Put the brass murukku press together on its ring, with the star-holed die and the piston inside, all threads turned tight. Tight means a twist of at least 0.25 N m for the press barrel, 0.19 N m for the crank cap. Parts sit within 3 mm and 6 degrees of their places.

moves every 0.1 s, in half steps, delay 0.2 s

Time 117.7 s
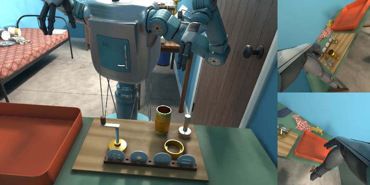C530 R433537420500600500456500410096t515488623i521606624m504606625e383503481 L544562414499600500544500590096t515512623i521394624m504394625e594569460

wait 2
R500502500 L500502500
Re499494502 Le499498510
Re499490504 Le500494516
R500500500e499486504 Le499490520
Re499486504 Le498492522
Re498482506 Le499490525
Re500480506 L500502500e498486529
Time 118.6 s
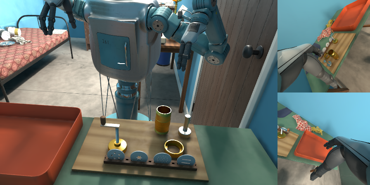C530 R433537420500600500456500410096t515488623i521606624m504606625e383501481 L544562415499600500544500590096t515512623i521394624m504394625e593568463

R500502500e500478506 L500502500e498484531
Re500478506 Le497482532
Re500478506 Le495482532
Re500478506 Le495480532
Re500478506 Le495480532
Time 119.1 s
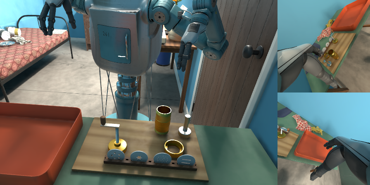C530 R433537419500600500456500410096t515488623i521606624m504606625e383496483 L544562414499600500544500590096t515512623i521394624m504394625e593564470

Re501478504 Le495478532
R500500500e503476505 L500500500e495476532
Re503476505 Le496474530
Re503476505 Le494476529
R500500500e503478505 Le495476528
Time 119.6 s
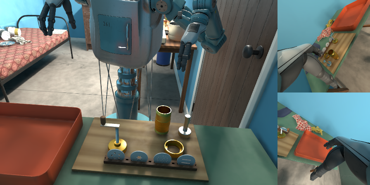C530 R433537419500600500456500410096t515488623i521606624m504606625e383490484 L544562414499600500544500590096t515512623i521394624m504394625e592558478

R500498500e503480505 L500498500e496478524
Re501484502 Le495482517
R500498500e501488502 Le496486514
Re501490502 Le497488512
L502498501
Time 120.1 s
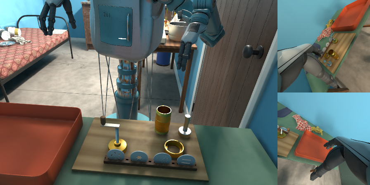C530 R433537420500600500456500410096t515488623i521606624m504606625e384485485 L544562414499600500544500590096t515512623i521394624m504394625e591552485

hold
hold
hold
hold
hold
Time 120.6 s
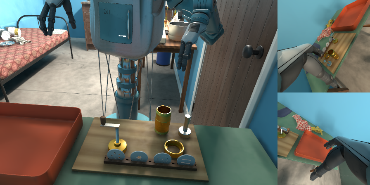C530 R433537420500600500456500410096t515488623i521606624m504606625e384483485 L544562414499600500544500590096t515512623i521394624m504394625e591551486

hold
R498510499500494500500t500503501i500497501m500497500 L478504504503500505500t500497501i500503501m500503500
R496520501500488500500t500508501i500492501m500491500 L454510508506500510500t500492501i500508501m500509500
R493534502500482500500t500504501i500496501m500499500 L428516512506500516500t500488501i500511501m500512500
R491542502500476500500t500516503i500490502m500494500 L413520514509500521500t500489500i500511500m500511500
R489552501500472500500t500504500i500497500 L404522517511500522500t500491501i500505501m500502500
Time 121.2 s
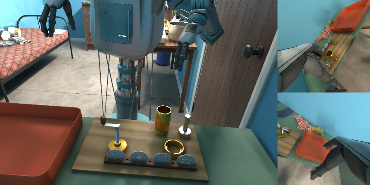C530 R432539420500600500460500409096t515491624i521602625m504603625e383485486 L540563415496600502544500590096t515509624i521398625m504397625e590552485

R489558501500468500500e471532515 L402522517511500522500t500499500i500501500m500501500
R489560503500466500500t500497499i500502499m500499500e473532515 L400522518510500524500t500493500i500503500m500502500
R489560503500468500500t500513501i500492501m500494500e472532517 L402522519510500524500t500483500i500511500m500507500
R489562503500468500500t500500499i500499500m500498500e477536515 L402522519510500524500t500501500i500501500m500502500
R489562501501466498500t500506500i500496500m500498500e477536516 L402522517510500524500e439544494
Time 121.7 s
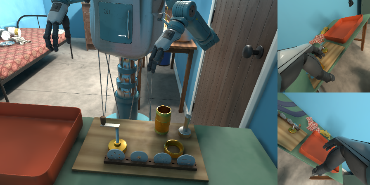C530 R430552420500600500484500401083t515499625i521596626m504597625e376492489 L515569420478597511544500590075t515497625i521408626m504406625e583557479

R487560501501466498500t500493499i500504499m500501500e479534515 L402524517510502524500e434544500
R487556503498470499500m500501500e484530514 L402524517510500524500
R489550501498474499500 L404522517511500522500
R493542502500478500500 L410520517509500521500
R494530500500482500500 L428518513506500516500
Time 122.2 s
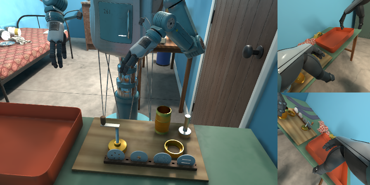C530 R427568421500600500513500401079t515501625i521594626m504595625e371501493 L488574425459589520544500590073t515497625i521409626m504408625e568568478

R498520501500488500500 L450512509505500512500
R498510499500494500500 L476506504
R500504500
L500500500
hold
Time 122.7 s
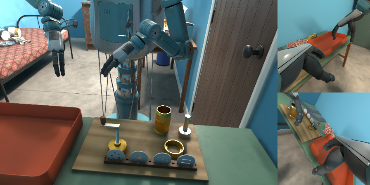C530 R425575421500600500527500404081t515499625i521595626m504595625e370505494 L472578429449582526544500590074t515498625i521409626m504408625e557573480

hold
B501500503
B505501510
B510502521
B515503533
B519504543
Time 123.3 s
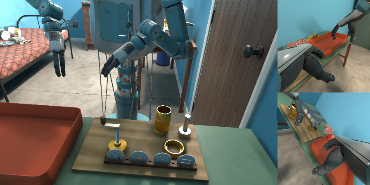C530 R427575420500600500528500404081t515499625i521595626m504595625e370505492 L473578428449582525543500590074t515498625i521409626m504408625e557573480

B524505552
B528506560
B530507567
B532507573
B534508577
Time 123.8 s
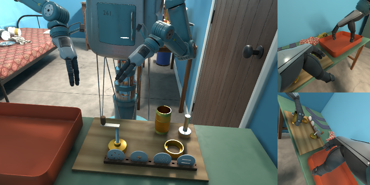C530 R444575400500600500544500410081t515499625i521595626m504595625e376505462 L488578416445582515527500596074t515498625i521409626m504408625e563573482

B535508578
B535508578
B535508577
B534508574
B531507569
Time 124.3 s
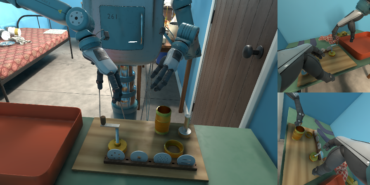C530 R481575375500600500568500427081t515499625i521595626m504595625e398505415 L519578403443582499499500600074t515498625i521409626m504408625e571573488

B528507563
B525506555
B521504547
B516503537
B511502526
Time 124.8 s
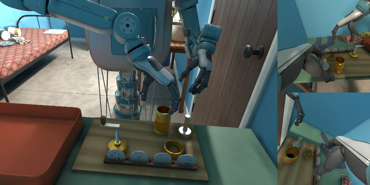C530 R518575363500600500584500446081t515499625i521595626m504595625e428505380 L547578399445582485474500596074t515498625i521409626m504408625e577573494

B507501515
hold
hold
hold
hold
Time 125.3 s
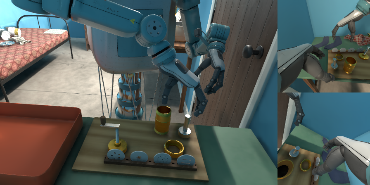C530 R531575361500600500589500454081t515499625i521595626m504595625e440505370 L557578400446582480465500594074t515498625i521409626m504408625e578573497

hold
hold
hold
R500524500
R501550498
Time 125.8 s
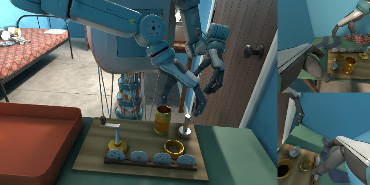C530 R531575361500600500589500454081t515499625i521595626m504595625e440505371 L557578400446582480465500594074t515498625i521409626m504408625e578573497

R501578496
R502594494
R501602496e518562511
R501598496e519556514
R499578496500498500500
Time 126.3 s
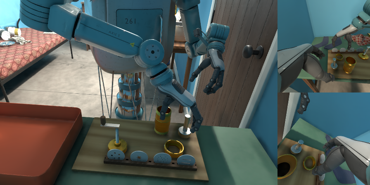C530 R531592360500600500589500454081t515499625i521595626m504595625e442514371 L557578400446582480465500594074t515498625i521409626m504408625e578573497

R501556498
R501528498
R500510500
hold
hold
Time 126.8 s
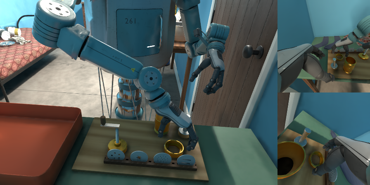C530 R531607359500600500589501455081t515499625i521595626m504595625e446525374 L557578400446582480465500594074t515498625i521409626m504408625e578573497

hold
R488498505
R478498511501502498500
hold
R493500502
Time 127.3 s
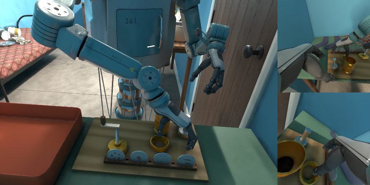C530 R530607360500600500589500454081t515499625i521595626m504595625e445525374 L557578400446582480465500594074t515498625i521409626m504408625e578573497

hold
hold
hold
R481490509
R464484519499498502500
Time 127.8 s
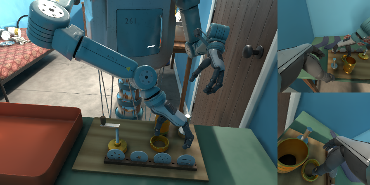C530 R528607361501600500589500454081t515499625i521595626m504595625e442525374 L557578400446582480465500594074t515498625i521409626m504408625e578573497

R457496521
R464514517
R478516511500500500500
R493506504
hold
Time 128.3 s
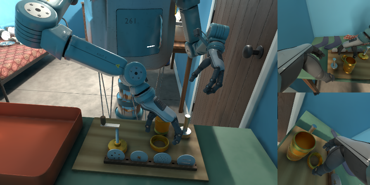C530 R520607365500600500589500454081t515499625i521595626m504595625e434525374 L557578400446582480465500594074t515498625i521409626m504408625e578573497

hold
R500516500
R500532500
R501538502
R502532501
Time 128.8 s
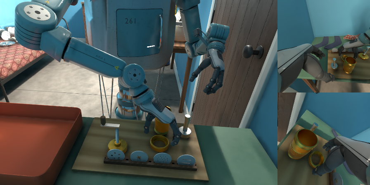C530 R520609365500600500589500454081t515499625i521595626m504595625e433527375 L557578400446582480465500594074t515498625i521409626m504408625e578573497

R500520500
hold
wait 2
Rt500504500i500496500m500495500
hold
Ri500496500m500495500
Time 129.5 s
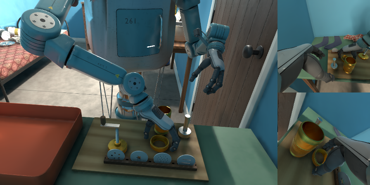C530 R520615365500600500589500454081t515499625i521595626m504595625e435531376 L557578400446582480465500594074t515498625i521409626m504408625e578573497

Rt500503500i500496500m500495500
Rt500503500i500496500m500495500
Rt500503500i500496500m500495500
Rt500503500i500496500m500495500
Rt500503500i500495500m500495500
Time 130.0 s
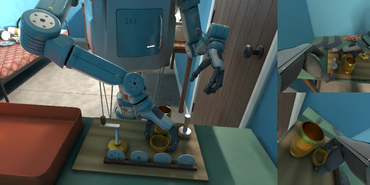C530 R520615365500600500589500454069t515504625i521589626m504587625e435531376 L557578400446582480465500594074t515498625i521409626m504408625e578573497

Rt500503500m500495500
Rt500503500i500495500m500501500
Rt500504500i500495500
Rt500499500i500500499m500499500
Rt500507500i500496500m500495500
Rt501515499i500491499m500493499
